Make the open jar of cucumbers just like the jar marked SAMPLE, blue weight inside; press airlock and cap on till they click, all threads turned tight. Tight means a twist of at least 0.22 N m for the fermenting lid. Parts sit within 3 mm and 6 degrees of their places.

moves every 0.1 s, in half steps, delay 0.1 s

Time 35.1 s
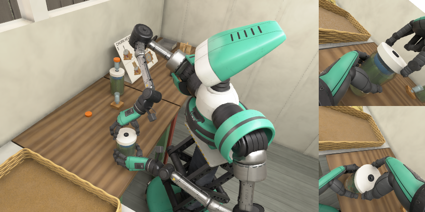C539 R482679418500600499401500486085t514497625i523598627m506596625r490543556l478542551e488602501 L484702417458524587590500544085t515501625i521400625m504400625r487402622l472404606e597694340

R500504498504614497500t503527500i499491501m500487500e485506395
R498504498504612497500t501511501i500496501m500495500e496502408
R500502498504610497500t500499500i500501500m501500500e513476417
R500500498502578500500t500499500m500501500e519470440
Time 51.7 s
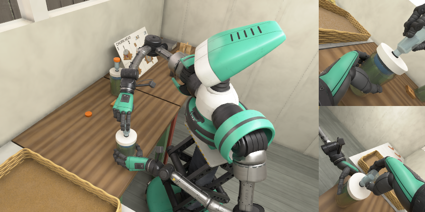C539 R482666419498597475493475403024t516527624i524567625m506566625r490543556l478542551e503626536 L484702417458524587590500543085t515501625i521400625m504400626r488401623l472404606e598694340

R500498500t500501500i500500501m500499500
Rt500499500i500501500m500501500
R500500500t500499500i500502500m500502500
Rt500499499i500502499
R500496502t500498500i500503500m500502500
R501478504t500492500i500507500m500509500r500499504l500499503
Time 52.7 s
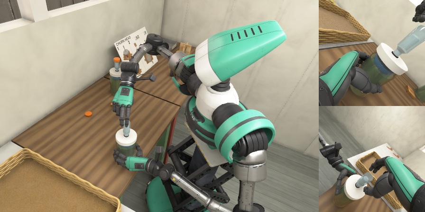C539 R481657422497597474492474404052t516514624i524580626m506580625r490541561l478540555e505625537 L484702417458524587590500543085t515501625i520401625m504400626r487401623l472404606e598694340

R441500576500528510500i500502500m500502500r500500502l500500502
R433520586498532512500r500500502
R431526588498532512500t500498500
R433530586500532512500r500500502l501500501
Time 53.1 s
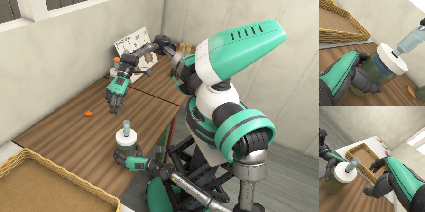C539 R469657437485595474475471407054t515512624i524581626m506581625r490541565l478540558e516628545 L484702417458524587590500543085t515501625i520401625m504400626r487401623l472404606e598694340

R435536585501534508500e554524524
R436544581503534506500e547522517
R436550581503534504500l500499501e538520512
R437552577502534502500e528512508
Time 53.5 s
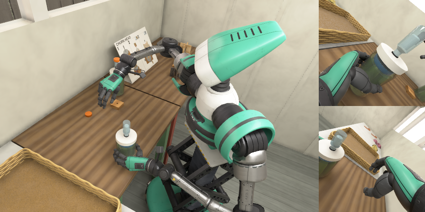C539 R455665454474594480456470415055t515512624i524581626m506582625r490541566l479540559e527633551 L484702417458524587590500543085t515501625i521401625m504400626r487401623l472404606e598694340

R441560574504536499500e519506505
R443566572504534497500e506502501
R442570570505534495500e498502498
R442572568505534493500
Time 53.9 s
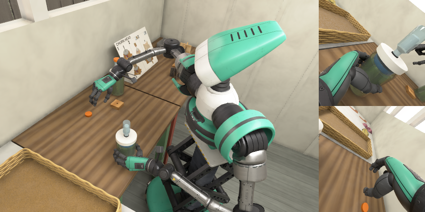C539 R442677469471595488437472428055t515512624i524581626m506582625r490541566l478539560e531634552 L484702417458524587590500543085t515501625i520401625m504400626r487401623l472404606e598694340

R444574566505534493500
R444576566505534491500
R445576563505532491500
R450578556502528489500
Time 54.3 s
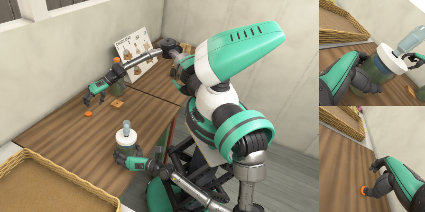C539 R431692483476597497420478444055t515512624i524581626m506582625r490541566l478539560e527634551 L484702417458524587590500543085t515501625i520401625m504400626r487401623l472404606e598694340

R457576545502524488500
R468564529502516486500
R482546513502508488500
R492524503 Lt501457495i500520503m501516501r500505501
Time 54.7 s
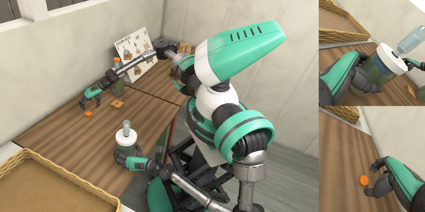C539 R424705491483599501412485455055t515512624i524581626m506582625r490541566l478539560e519634547 L484702417458524587590500543085t515501625i520401625m504400626r487401623l472404606e598694340

hold
hold
hold
R492510501499500492500
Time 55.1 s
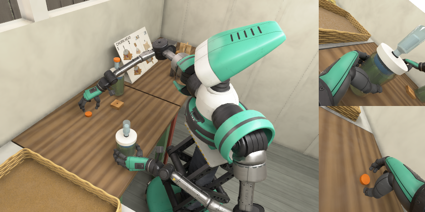C539 R423708491486599502411488456055t515512624i524581626m506582625r490541566l478539560e517635546 L484702417458524587590500544085t515501625i521400625m504400626r487401623l472404606e598695340

R484518501498500484500e467490483
R480528499499500480500e457492474
R480530499499500482500t500503500i500497500m500497500
R490538502i500499500m500499500
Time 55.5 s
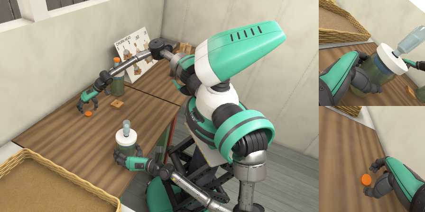C539 R420712491497600501410497456055t515512624i524581626m506582625r490541566l478539560e512633543 L484702417458524587590500544085t515501625i521400625m504400626r487401623l472404606e598694340

R496534501499500496500t501510499i500495499m500495499r500500498l500501499
R500522500t500503500i500497500m500497500r500499500l501500500
Rt500507499i500495499m500495499r500500499l501500499
Rt500498500i500499500m500499500r500500501l500500501
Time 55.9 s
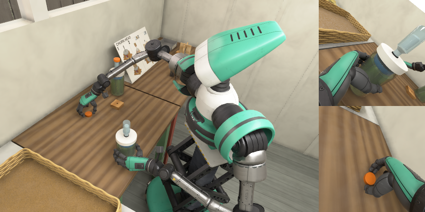C539 R419718491500600500410500456044t515518624i524577625m506577625r490540566l479539559e507634540 L484702417457524587590500544085t515501625i521400626m504400626r487401623l472404606e598695340

hold
Rt500500501i500498501m500498501
Rt500508500i500492500m500492500
Rt500502500i500498500m500498500
Rt500507499i500496499m500497499r500500499l501500499
Rt501515497i499494498m500494498r500500497l501500497
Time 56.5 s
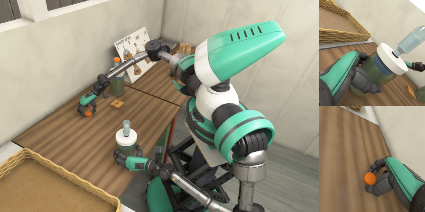C539 R419718491500600501410500456035t515521624i524571626m506572625r490541566l478539560e508634540 L484702417458524587590500544085t515501625i521400626m504400626r487401623l472404606e598695340

Rt502523494i499489497m500489497
R500496500i499489498r500500497
R500478500i499489498m500490497r500500497l501500497
R501454494500498502500
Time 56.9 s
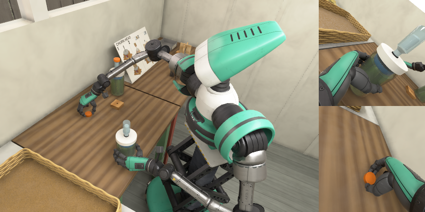C539 R420718491500600501410500456032t515524624i524571625m506571625r490540563l479539557e508634540 L484702417458524587590500544085t515501625i521400626m504400626r487401623l472404606e598695340

R507434470499490506500r500500497
R518424447500482510500r500500497l500500498
R525418427499476516500
R528418421499472518500r500501497l500500498
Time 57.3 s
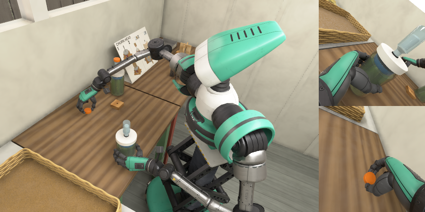C539 R421706486496600500413496451032t516524624i524571625m507571625r490540560l479539554e511633543 L484702417458524587590500544085t515501625i521400626m504400626r487401623l472404606e598695340

R529420416499470518500
R529422416499470518500
R531422416499472516500r499501499l500501499
R533422416498472514500
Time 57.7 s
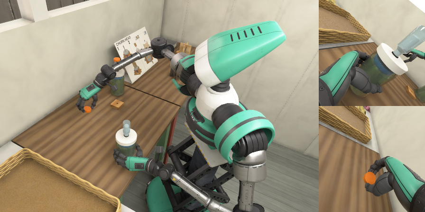C539 R427689469483598498426485435032t516524624i524571625m507571625r490541557l479539552e513632544 L484702417458524587590500544085t515501625i521400626m504400626r487401623l472404606e598695340

R538424417500470512500e487480494
R544426418502470510500r500501499l500501499
R550428421501470508500
R559434424503468504500
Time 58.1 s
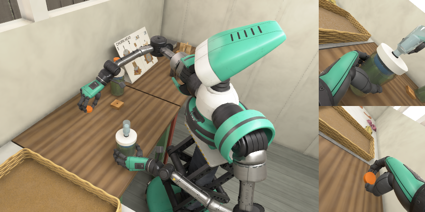C539 R434673453474596493442479421032t516524624i524571625m507571625r490542557l478541552e511628543 L484702417458524587590500544085t515501625i521400626m504400626r487401623l472404606e598694340

R565436427504468497500
R574438430505468493500
R581446435508470489500e474468474
R588452440510470484500e471464468
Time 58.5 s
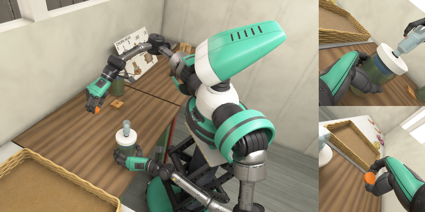C539 R446662439475596491459481411032t516524624i524571625m507571625r490542556l478541551e507625539 L484702417458524587590500544086t515501625i521400626m504400626r487401623l472404606e598694340

R593458445511470480500e470462464
R595462447511472478500
R593466449511472478500
R586474452511474480500
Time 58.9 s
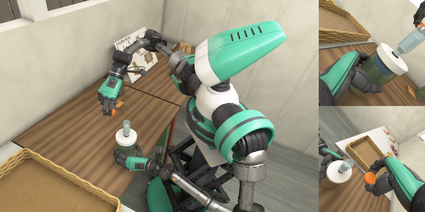C539 R465653428487599494477491403032t516524624i524571625m507571625r490542556l478541551e501617532 L484702417458524587590500544085t515501625i521400626m504400626r487401623l472404606e598694340

R563492466508480485500
R539510478504488489500
R517514491
Lt502456495m500515500r501504500
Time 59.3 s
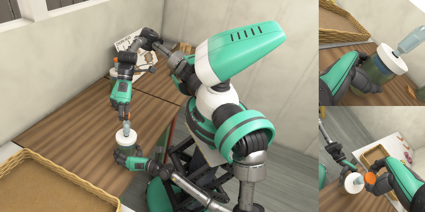C539 R482650419499600500493500400032t516524624i524571625m507571625r490542556l478541551e496614525 L484702417458524587590500544085t515501625i521400626m504400626r487401623l472404606e598694340

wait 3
Lr500506501
R498500500
hold
hold
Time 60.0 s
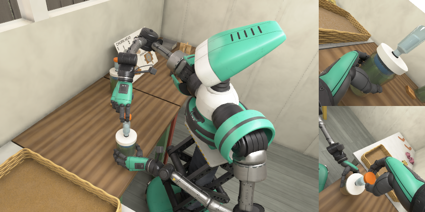C539 R482650419500600500493500400032t516524624i524571625m507571625r490542556l478541551e496614525 L484702417458524587590500544085t515501625i521400626m504400626r487401622l472404606e598694340

hold
R500514500502500500500
R502526500504500499500
R502532500
R502526500
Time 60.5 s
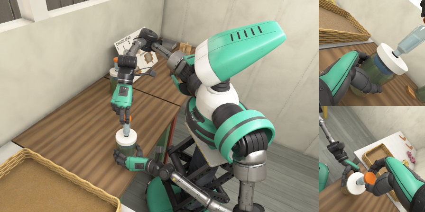C539 R482654419501600502493502400032t516524624i524571625m507571625r490542556l478541551e495614525 L484702417458524587590500544086t515501625i521400626m504400626r487401622l472404606e598694340

R500524502e502500502
R500524502
R500522500
R500520500
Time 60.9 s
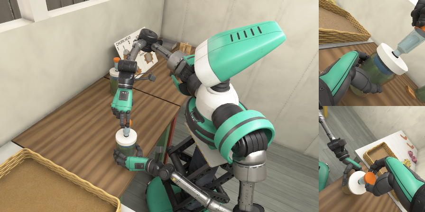C539 R483659419500600502493502400031t516524624i524571625m507571625r490542556l478541551e495615525 L484702417458524587590500544085t515501625i521400626m504400626r487401622l472404606e598695340

R500518500
R500514500502500500500
R500508502
R500502502
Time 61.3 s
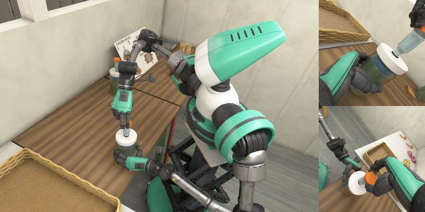C539 R482659419500600501493501400031t515524624i524570625m507570624r490542556l478541551e495616525 L484702417458524587590500544085t515501625i521400625m504400626r487401622l472404606e598695340

R500496502
R500492500
hold
R500494500
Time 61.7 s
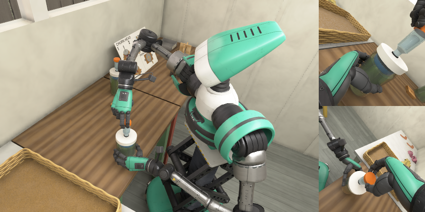C539 R483659419500600502493502400032t515524624i524570625m507571624r490542556l478541551e495615525 L484702417458524587590500544086t515501625i521400626m504400626r487401622l472404606e598695340

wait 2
R500498500t501511498i499494499m500495499 L498498500t501477500i500510501m500508500r500503500
R500500500t499500500i500499500m500499500 Lt500499500i500501500m500500501r500500501
Rt500499500i500501500m500501500 Lt500501500i500499500m500499500r500499500l500499500
Rt500499500i500502500m500502500 L500498500t500501500i500498500m500498500r500498500
Rt500499500i500502500m500502500 Lt500501501i500498500m500498500r500497500l500498499
R500496502t500498500i500503500m500503500 L502498498t501501501i500498500m500497500r500497500l500497499
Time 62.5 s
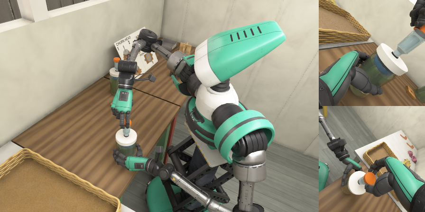C539 R482659419500600502493502400036t515521624i524572625m507573625r490542556l478541551e495615525 L484701417458524587590500544091t515504624i521398625m504399626r487400622l472403606e597695340

R500478502t500491500i500508500m500508500r500500503l500500502 L509496482t501506499i500496499m500497500r500495500l500495497
R495456507498500502500t500497500i500502500m500503500r500499504l500499503 L518492463t500506499m500497499r500497499l500494496
R474448530494500513500t500493500i500506500m500506500l501498506 L530486434l500494497
R454452558488500526500t500491500i500509500m500509500r500498506 L538478417i500501500r500499499
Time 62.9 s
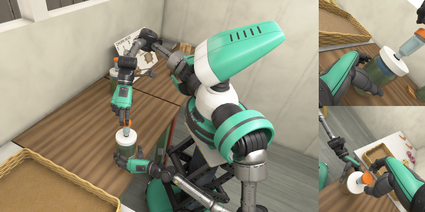C539 R482653420499600501493501400047t515516624i524577626m507578625r490542559l478541553e496614525 L486700412458524587590500544096t515510624i521394624m504395626r487395622l472400605e600692337

R441466576485500533500t500485500i500515500m500515500r500499505l500500503 L543476412l499497498
R441478576483500531500t500486500i500513500m500513500r500499505l500500502 L540478419l500499499
R451488562488500524500r500500502l500500502 L530484436
R466494542493500517500r500500502 L519488456
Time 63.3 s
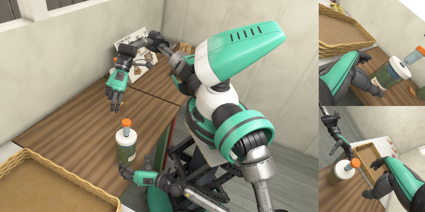C539 R471647432480598491494490401073t515503624i524591626m507591625r490540564l478540557e506620537 L494696396457525587590500544096t515511623i521396624m504394626r487394621l472398604e610679325

R483498519498500511500r500500501 L509492478
R495498505499500504500
hold
R500500500
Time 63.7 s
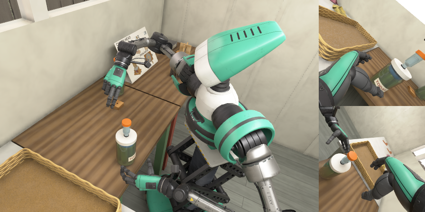C539 R466646437472595488495486401080t515499624i524594626m507594625r490540566l478539559e511624542 L497694391458524587590500544096t515511623i521395624m504394626r487394621l473399604e614673322

hold
hold
hold
hold
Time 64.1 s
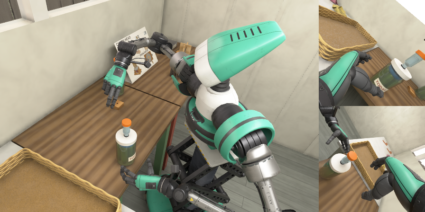C539 R466646437472595488495486401080t515499624i524594626m507594625r490540566l478539559e511624542 L497694391458524587590500544096t515511623i521395624m504394626r487394621l473399604e614673322

hold
hold
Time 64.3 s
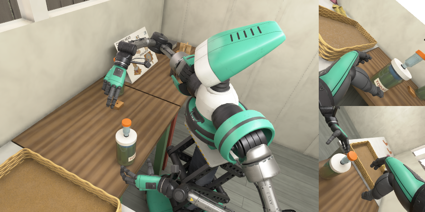C539 R466646437472595488495486401080t515499624i524594626m507594625r490540566l478539559e511624542 L497694391458524587590500544096t515511623i521395624m504394626r487394621l473399604e614673322

hold
hold
hold
hold
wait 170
done
